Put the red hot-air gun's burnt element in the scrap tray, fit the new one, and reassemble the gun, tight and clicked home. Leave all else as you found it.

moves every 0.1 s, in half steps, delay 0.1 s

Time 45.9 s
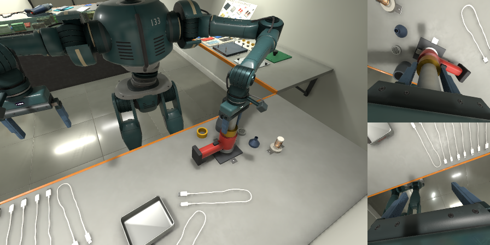C543 R399596344500600501407500463110e334551380 L542624374500600500440500420058e580558439

L500500500500386498500
L500500500500386498500
L500500500500386500500e498498498
L500500500500386500500
L500500500500386500500
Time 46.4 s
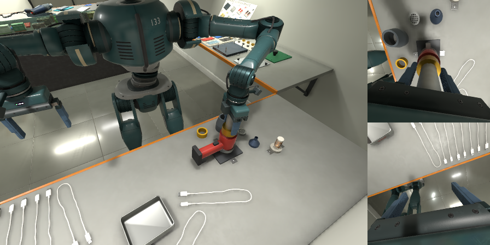C543 R399596344500600501407500463110e334551380 L542623374500600500542500409058e580557439

L500500500500386498500
L500500500500386498500e498496500
Re500506498 L500500500500384498500
L500500498498386498500
L500500498498386498500
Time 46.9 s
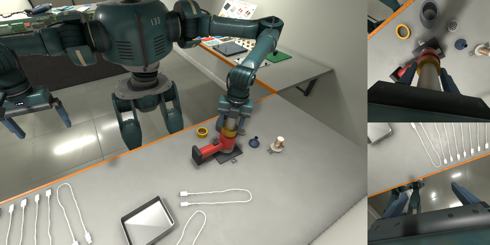C543 R399596344500600501407500463110e334552380 L542623374499600500600501494058e580558439

L502500498500386496500e500500498
L502500498500386496500
L502500500500386496500
L502500500500386496500e500498496
L502500500502388496500
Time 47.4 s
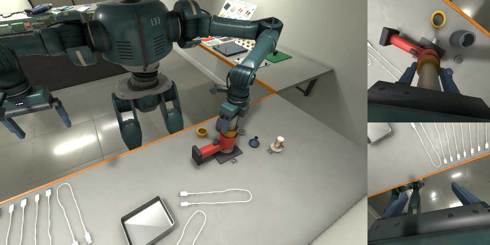C543 R399596344500600501407500463110e334551380 L542623374499600500562501578058e580558439

L502500500502386498500
L502500500502386498500e500500496
L502500500502386498500
L502500500502396498510
L502500500502434500500
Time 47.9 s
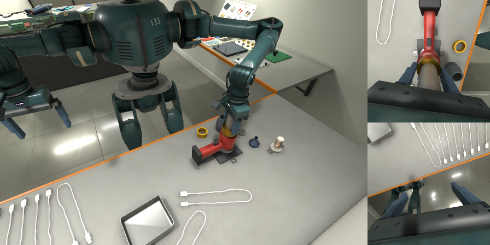C543 R399596344500600501407500463110e334552380 L542623374500600500453500588063e580559439

L500500500502476500500
hold
L500500500500508500500
L500500500500548500500e502494500
L500502500500592500500
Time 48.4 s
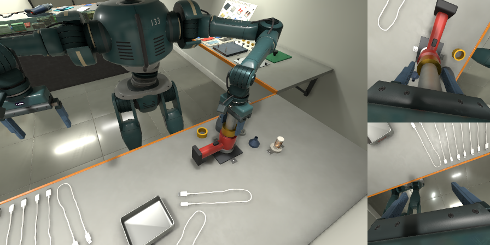C543 R399596344500600501407500463110e334552380 L542623374500600500457500590068e580558439

L500500500500612502500
L500500502502614502500e502498500
L500500502500614500500
L500500500500614500500
L500502500500614502500e502498498
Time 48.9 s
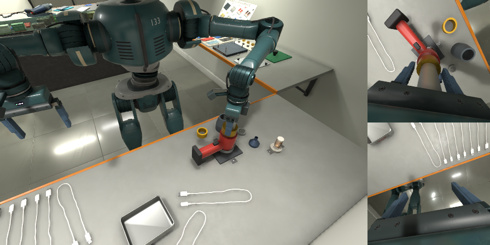C543 R399596344500600501407500463110e334552380 L542623374500600500558500582068e580558439

L500502500500612502500
L500500500500616500500
L500500500500614500500
L500500500502614502500e500496496
L500500500502614502500
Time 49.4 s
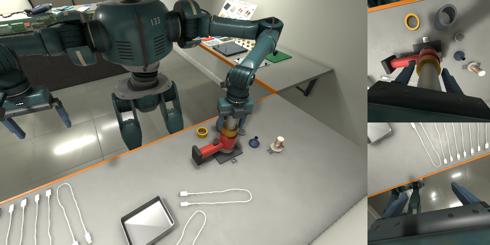C543 R399596344500600501407500463110e334551380 L542623374500600500600500500068e580558439

L500500498500614502500
L500500500500614502500
Re502500500 L500500500500614500500e500494500
L500500500500614500500
L500500500500614502500
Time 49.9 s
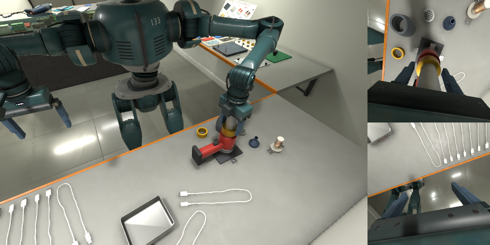C543 R399596344500600501407500463110e334551380 L542624374501600500547500412068e580557439

L500500500502612502500
L500502500500612502500
L500500500500614502500e500496502
L500500500500612500500
L500500500500606500478
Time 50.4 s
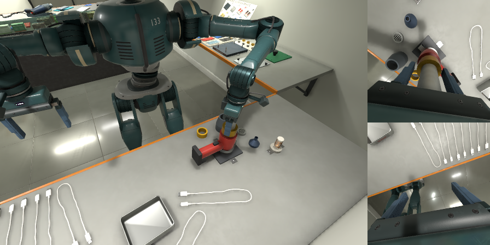C543 R399595344500600501407500463110e334551380 L542624374500600500437500422068e580557439

L500502500502568500500
L500500500
L500498500500502500500
hold
hold
L500498500500452500500
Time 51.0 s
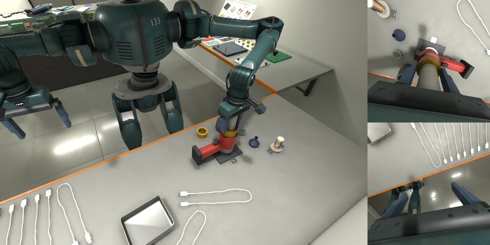C543 R399596344500600501407500463110e334551380 L542624374500600500417500444057e580557439

L500498500500404500500e500496502
L500498500500388498500
L500498500500386498500
L500498500500388498500
L500498500500388498500e500498502
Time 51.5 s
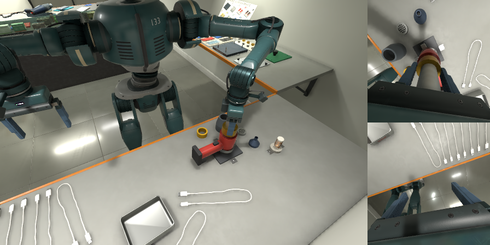C543 R399596344500600501407500463110e334551380 L542624374500600500491500400057e580558439

L500498500500386498500
L500498500500388498500
L500498500500388498500e502498500
L500498500500386498500
L500498500498386498500
